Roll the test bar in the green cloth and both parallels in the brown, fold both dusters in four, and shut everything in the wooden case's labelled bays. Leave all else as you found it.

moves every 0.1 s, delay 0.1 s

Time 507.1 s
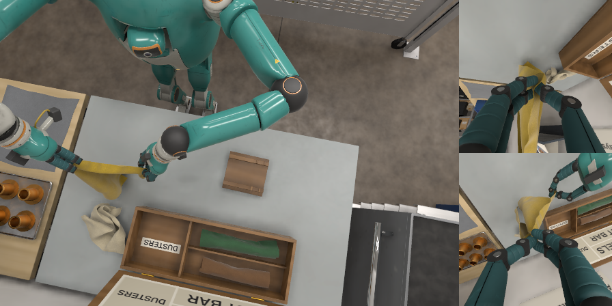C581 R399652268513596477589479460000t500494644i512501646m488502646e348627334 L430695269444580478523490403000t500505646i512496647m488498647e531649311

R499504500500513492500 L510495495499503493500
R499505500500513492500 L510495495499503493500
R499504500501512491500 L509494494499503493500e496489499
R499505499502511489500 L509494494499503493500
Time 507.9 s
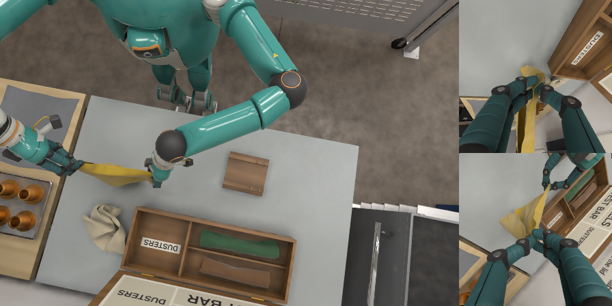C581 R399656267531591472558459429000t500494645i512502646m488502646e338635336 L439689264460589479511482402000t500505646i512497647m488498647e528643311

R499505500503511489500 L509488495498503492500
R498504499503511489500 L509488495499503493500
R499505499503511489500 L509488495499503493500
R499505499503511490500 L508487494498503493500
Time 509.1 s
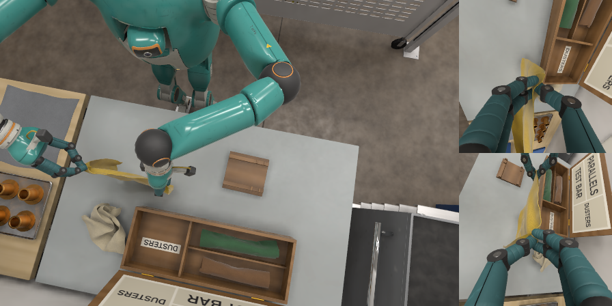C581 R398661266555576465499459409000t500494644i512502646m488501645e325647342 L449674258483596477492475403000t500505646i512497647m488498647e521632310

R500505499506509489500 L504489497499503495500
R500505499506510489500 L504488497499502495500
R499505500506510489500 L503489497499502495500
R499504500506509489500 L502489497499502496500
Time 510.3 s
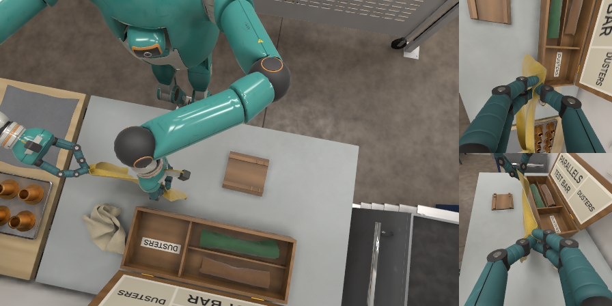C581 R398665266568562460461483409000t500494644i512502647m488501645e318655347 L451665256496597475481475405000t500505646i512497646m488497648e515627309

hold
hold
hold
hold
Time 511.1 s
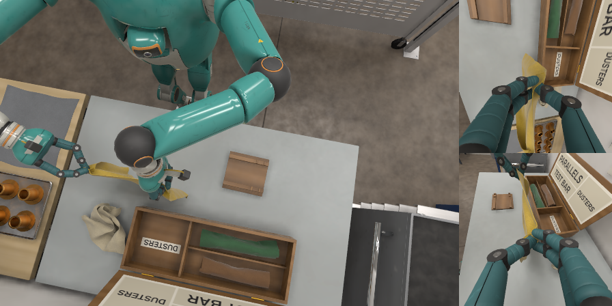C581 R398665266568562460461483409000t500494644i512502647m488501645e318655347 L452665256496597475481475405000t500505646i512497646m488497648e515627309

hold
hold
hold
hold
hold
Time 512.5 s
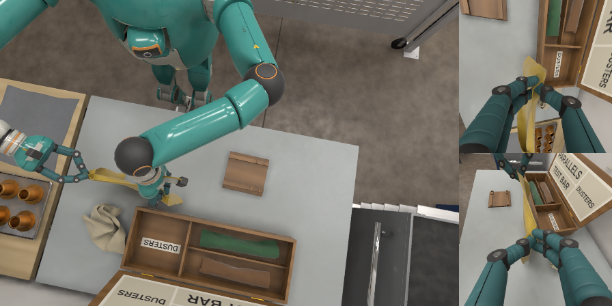C581 R396670263568562460462483409000t500494644i512502647m488501645e319658347 L450671253496597475481475405000t500505646i512497646m488497648e513629308

R508507513 L509508513
R509506514 L510506513
R509506514 L511505513
R510505514 L511506514
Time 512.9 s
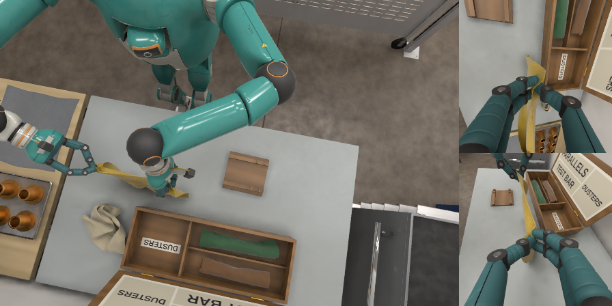C581 R399674268568562460461483409000t500494644i512502647m488501645e316660349 L453674258496597475481474405000t500505646i512497646m488497648e519631309

R509506513 L510507513
R509508513 L510508513
R508510513 L509509513
R507510513 L508510512
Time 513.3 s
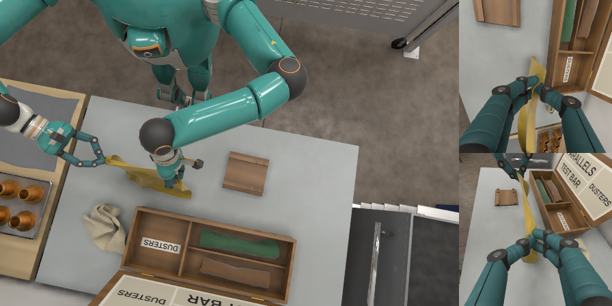C581 R404677274568562460461483409000t500494644i512502647m488501645e315661351 L458677264496597475481474405000t500505646i512497646m488497648e526631312

R506510512 L507510512
R505510513 L505510513
R504511513 L505511513501500501500
R504511512e495500505 L505512512
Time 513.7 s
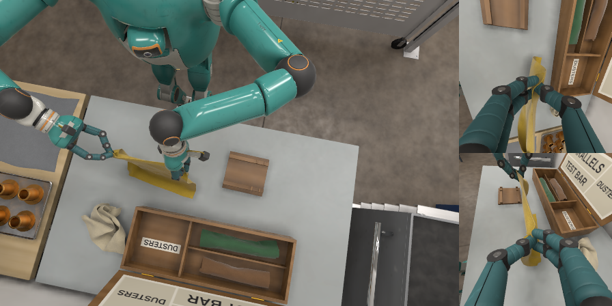C581 R406681278568562460461483409000t500494644i512502647m488501645e313663353 L461681268496597474481474405000t500505646i512497646m488497648e531633314

R504512512 L504512512e508500505
R503512513 L503512513
R503512513 L503511513
R503512513 L503512512
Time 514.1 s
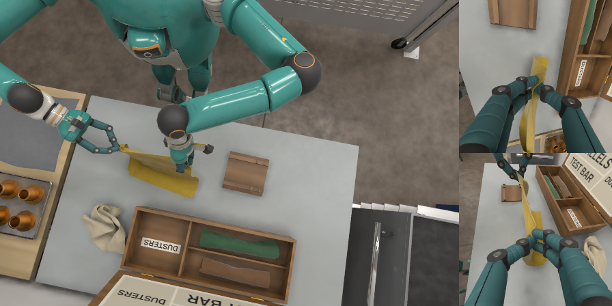C581 R409686285568562460461483409000t500494644i512502647m488501645e311664355 L462687274495597475481475405000t500505646i512497646m488497648e534633317

R502512512 L503513512
R502513512 L503513513
R502512513 L503512513
R502512513 L503512512
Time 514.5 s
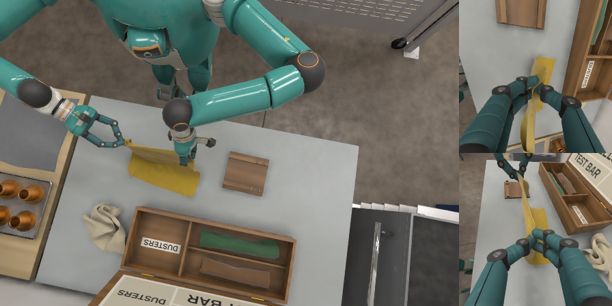C581 R410692290568562460461483409000t500494644i512502647m488501645e310666357 L464692280495597475481475405000t500505646i512497646m488497648e537635318

R502513512 L503513512
R502513512 L503513512
R502512512 L502512512
R502512512 L502512513
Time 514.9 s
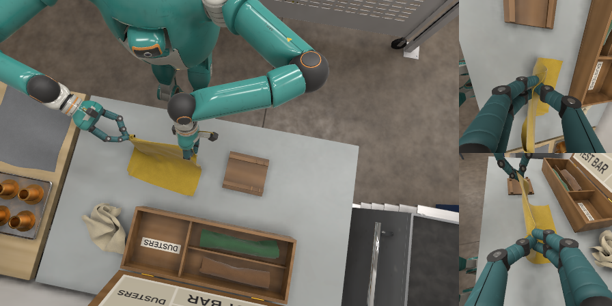C581 R411697295568562460462483409000t500494644i512502647m488501645e309669360 L465698285495597475481475405000t500505646i512497646m488497648e539637319

R502512513 L502512513
R502512512 L503513512
R502513512 L503513512
R502513512 L502512512
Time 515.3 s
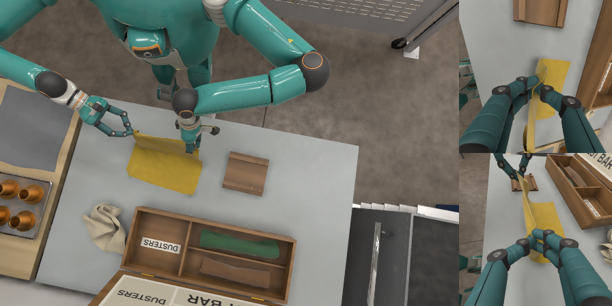C581 R412702300568562460462483409000t500494644i512502647m488501645e308672362 L466703290495597475481474405000t500505646i512497646m488497648e541639320

R502511511 L502511511
R502509509 L502509509
R501507506 L502507506
R500505504 L501505504
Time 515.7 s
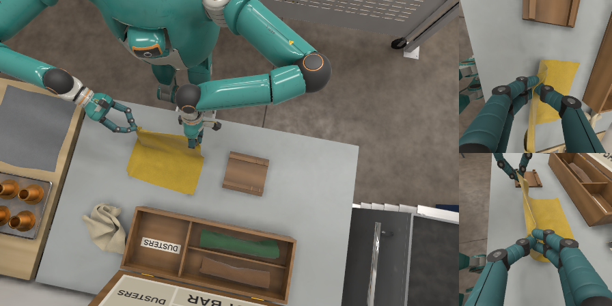C581 R413707305568562460462483409000t500494644i512502647m488501645e307675364 L467708295496597475481474405000t500505646i512497646m488497648e542640321

hold
hold
L500500500
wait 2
R500500498501500500500 L500500496502501500500
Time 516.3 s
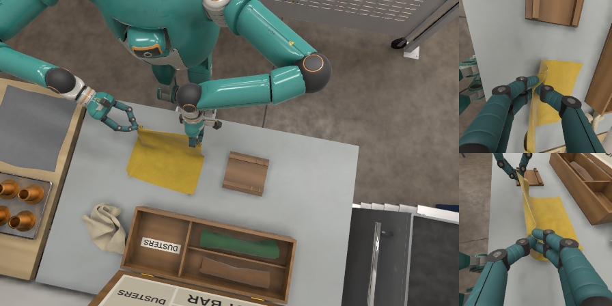C581 R413709306568562460462483409000t500494644i512502647m488501645e307676365 L467709296496597475481475405000t500505646i512497646m488497648e542641321

R500500496502500500500 L500500492503501499500e497497498
R500500493503500500500 L500500487505501499500
R499500490503500500500 L500499483506502499500
R499501489504500499500 L499500482507502499500
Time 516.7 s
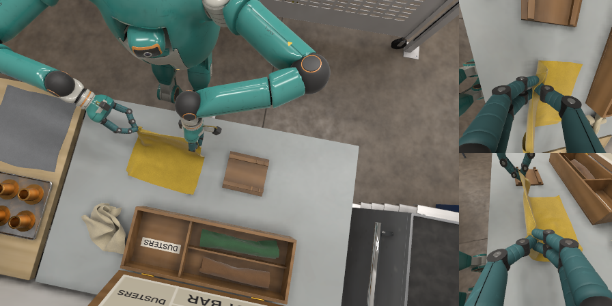C581 R413708304568563462462486409000t500494644i512502647m488501645e308676364 L467709292496598481480480404000t500505646i512497646m488497648e541640320

R498502489504500499500 L499500482506502498500
R497502489504499499500 L498500482506502498500
R497501488503498499500e503495493 L497500482507501498500
R496501486503497499500e504495493 L497501482506501498500
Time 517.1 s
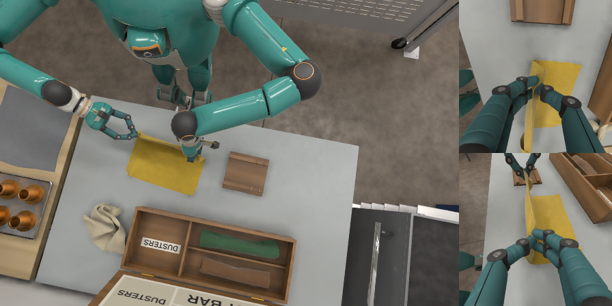C581 R412709299569564466463492408000t500494644i512502647m488501645e309675361 L466709285498600491476491403000t500505646i512498646m488497647e537642316

R495502485503496499500 L497502482506501498500
R495502484503496499500 L496502482506501499500
R496505485504496499500 L496505483506501499500
R496504485504496500500 L497505483506501499500
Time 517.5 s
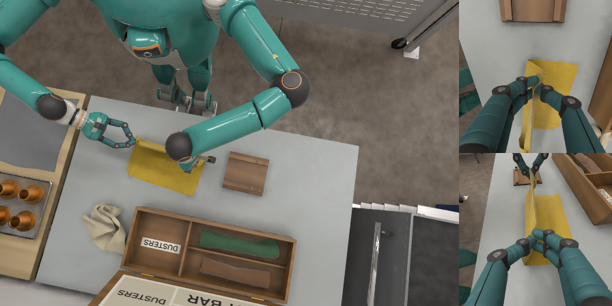C581 R411710293572564473468497405000t500494644i512502647m488501645e311675358 L464710277500600501475501403000t500505646i512498646m488497647e530644312

R496505485503496499500 L497505483506501498500
R495506484503496499500 L497506484506501498500
R495508485503497500500 L496507485505501499500
R495508485502497500500 L497509485505501499500
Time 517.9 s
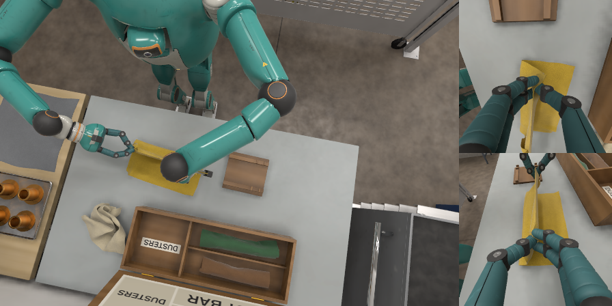C581 R409713286574565481474502403000t500494644i512502647m488501645e315677354 L462712271502599510473510404000t500505646i512498646m488497647e523647307

R495510486502497499500 L497510485505501499500
R495511486503497499500 L497511486505501499500
R495512487503497500500 L497512486505500499500
R496512488502497500500 L497512487505500498500
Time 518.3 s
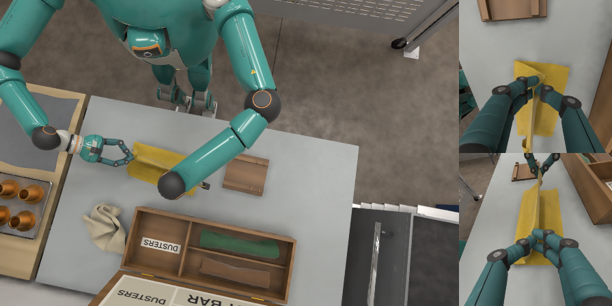C581 R407717281576564487479506402000t500494644i512502647m488501646e320681351 L461717265503598518472518406000t500505646i512498646m488498647e515651304

R496512488502497499500 L498513488504500498500
R496513489502498499500 L498514489504500499500
R496513490502498500500 L498515490504500499500
R496514491502498500500 L498515491504500499500
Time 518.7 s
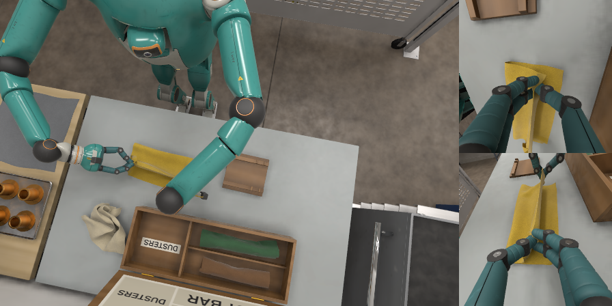C581 R406722276577563492483509402000t500494644i512502647m488501646e325684347 L459722260505597525472526407000t500505646i512498646m488498647e505655302

R497514492502498500500 L499514492503500499500
R497513494 L499513494502500499500
R498511496 L499512495
R498509498 L500509497
